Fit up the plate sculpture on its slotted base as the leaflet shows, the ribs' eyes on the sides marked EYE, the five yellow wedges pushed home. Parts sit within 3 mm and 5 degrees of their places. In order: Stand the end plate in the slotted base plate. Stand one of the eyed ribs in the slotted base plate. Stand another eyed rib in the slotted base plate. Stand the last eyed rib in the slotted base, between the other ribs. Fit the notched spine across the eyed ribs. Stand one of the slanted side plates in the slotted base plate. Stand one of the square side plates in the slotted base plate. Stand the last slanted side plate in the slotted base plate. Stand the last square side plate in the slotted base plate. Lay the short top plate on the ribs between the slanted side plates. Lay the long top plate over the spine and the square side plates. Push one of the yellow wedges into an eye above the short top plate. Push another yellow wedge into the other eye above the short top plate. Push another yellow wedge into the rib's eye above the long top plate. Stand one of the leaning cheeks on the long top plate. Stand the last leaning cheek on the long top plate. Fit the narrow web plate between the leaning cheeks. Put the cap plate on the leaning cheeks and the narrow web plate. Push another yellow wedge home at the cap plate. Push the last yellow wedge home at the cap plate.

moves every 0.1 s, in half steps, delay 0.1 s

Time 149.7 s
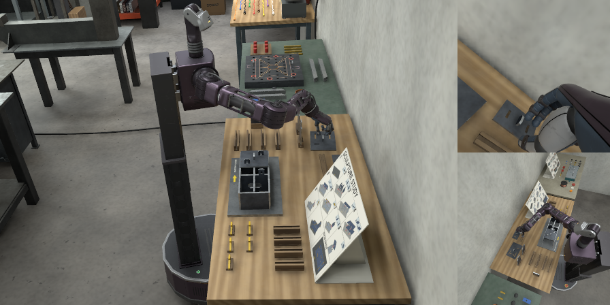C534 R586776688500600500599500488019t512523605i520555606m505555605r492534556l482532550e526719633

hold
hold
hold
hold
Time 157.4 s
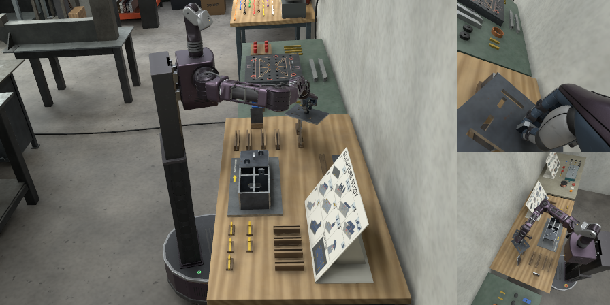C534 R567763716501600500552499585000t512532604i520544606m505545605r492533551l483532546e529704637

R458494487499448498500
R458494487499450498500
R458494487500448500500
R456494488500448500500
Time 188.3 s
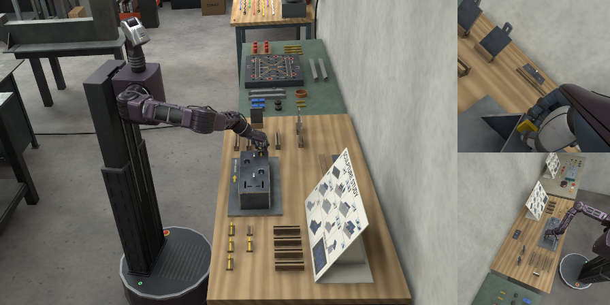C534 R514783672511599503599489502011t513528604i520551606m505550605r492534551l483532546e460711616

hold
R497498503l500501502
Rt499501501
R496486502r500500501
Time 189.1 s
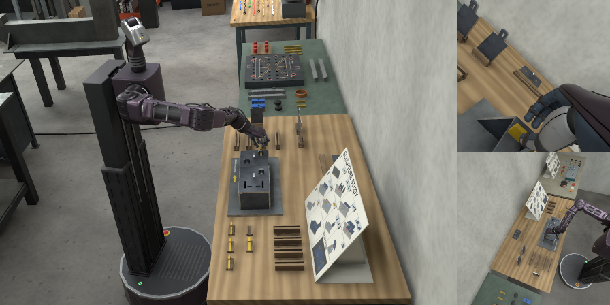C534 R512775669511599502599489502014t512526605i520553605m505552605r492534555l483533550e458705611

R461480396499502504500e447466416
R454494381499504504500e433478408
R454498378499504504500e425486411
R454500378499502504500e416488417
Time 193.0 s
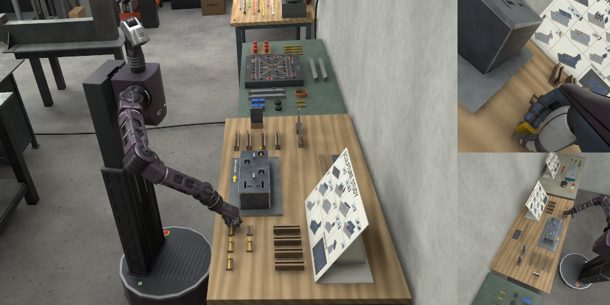C534 R480807580500600500600500494009t512528605i520551605m505550606r492534555l483533550e407720572

Rt500506500i500495500m500494500
R500498503t500506499i500495500m500494499
Rt500501499i500495500m500499499
Rt501511496i499496498m500494497
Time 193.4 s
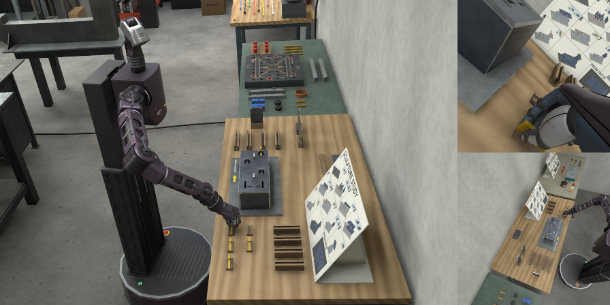C534 R480807580500600500600500494004t512530605i521546606m505546606r492534555l483533550e407720572

Rt504529486i497488494m499486492r499500498l500500499
Rt507542474i495482490m498479487l500500498
Rt508544469i494479488m499477485r500500497
Rl500500498
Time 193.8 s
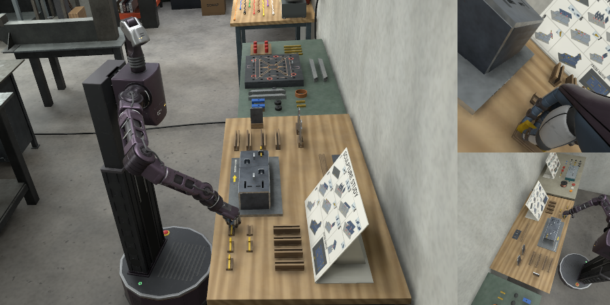C534 R479807580500600500600500494000t512533604i521546605m504546606r491534553l482533548e407720572

Rr500500498l501500498
Rm498477484r500500498
Rl501499499
hold
hold
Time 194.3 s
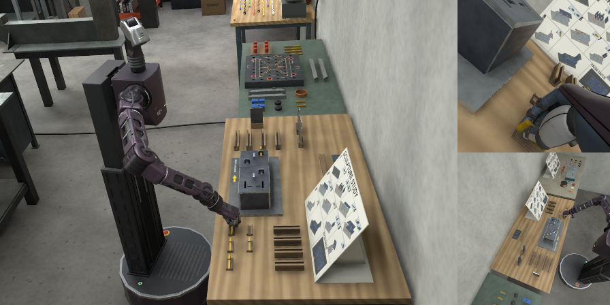C534 R479807580500600500600500494000t513533604i521546605m506546606r492534551l483532546e407720572

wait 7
R500480503
R500458503e493468493
R500432500
R499414501
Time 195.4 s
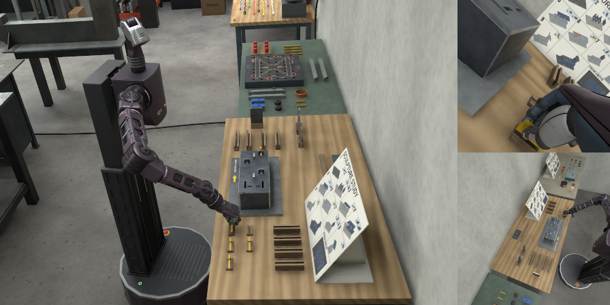C534 R480800580500600500600500494000t512533604i521546605m506546606r492534551l483532546e405714571

R500396508
R502386521500498500500e460466492
R508390549500494497500
R516408579500490497500
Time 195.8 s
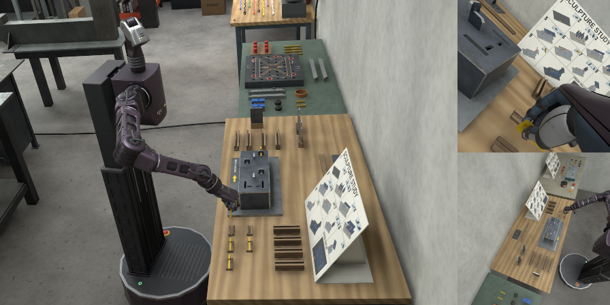C534 R480778584501600500600499496000t512533604i521546605m506546606r492534551l483532546e398707570

R523438606498486496500
R528466624500486494500
R528486630501484493500e567500514
R528496632501484493500e578502520
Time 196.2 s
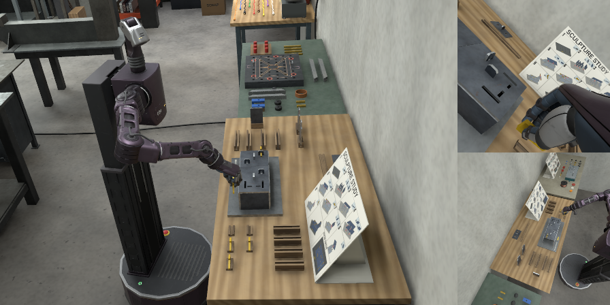C534 R485770604504600500600496504000t512533604i521546605m506546606r492534551l483532546e407706571

R528500632501484493500
R528500632501484493500
R528500632501484493500
R527500631501484493500e592518552
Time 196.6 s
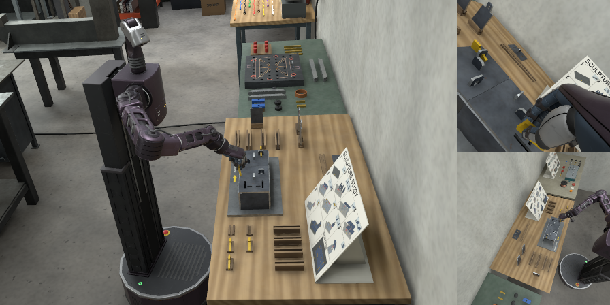C534 R492770633509600501598491516000t512533604i521546605m506546606r492534551l483532546e425708578

R527500631501484493500e592516560
R527500628501486493500e588516567
R525512621501486493500e578524569
R521524606501488493500
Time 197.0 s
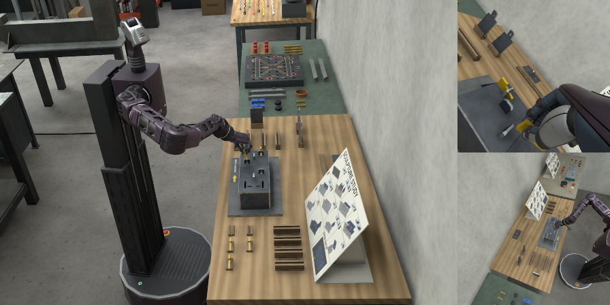C534 R498771659514599503596486526000t512533604i521546605m506546606r492534551l483532546e443712591

R511544566501492496500
R502556527
R493546496
R487526488
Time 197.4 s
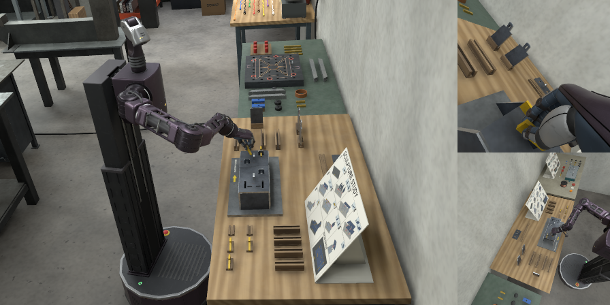C534 R499779667515599504594485529000t512533604i521546605m506546606r492534551l483532546e447720597

R490510490
hold
hold
R499498501
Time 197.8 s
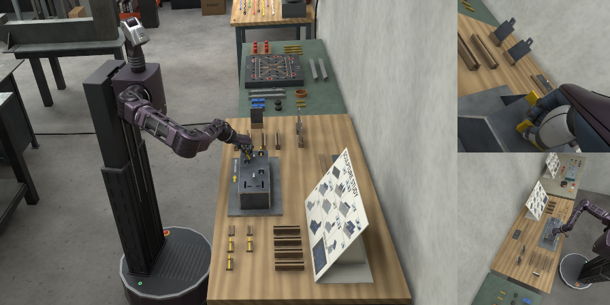C534 R498782665515599504594484529000t512533604i521546605m506546606r492534551l483532546e445721596

hold
R497500500
R494500500497500503500
R493502499496502504500
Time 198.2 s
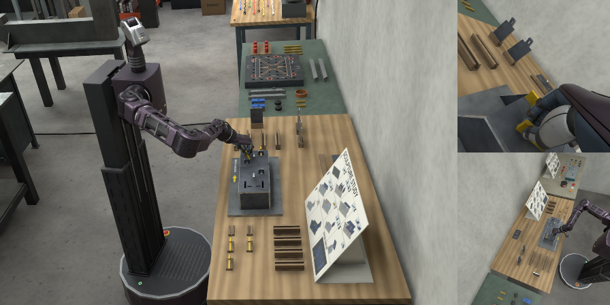C534 R497782665515599504594485529000t512533604i521546605m506546606r492534551l483532546e445721596

R493502499494502506500
R491502497
R493502496
R493500496
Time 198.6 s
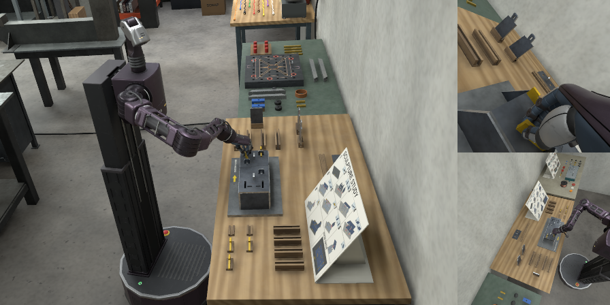C534 R496782664512599501595488529000t512533604i521546605m506546606r492534551l483532546e445720596

R491500497
R491500497
R491500497499500501500e498492496
hold
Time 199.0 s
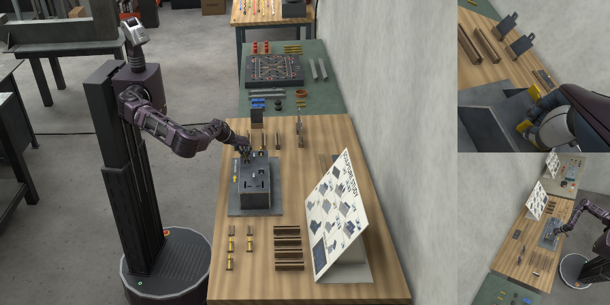C534 R495782663512599501595488529000t512533604i521546605m506546606r492534551l483532546e445720595

hold
hold
R499498501499504499500
R501498501499516499500
